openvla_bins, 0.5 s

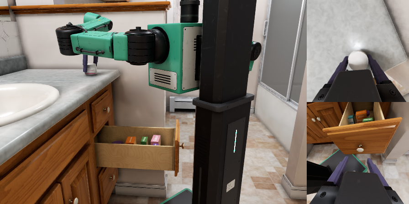R 222 184 1144, -73 67 12, 12 -5 99, 60. L -315 -169 1135, -18 86 47, 46 -35 81, 60. Camera 638, -2 -95 -30

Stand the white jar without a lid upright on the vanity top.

128 128 128 128 128 128 190 128 133 129 128 128 128 235
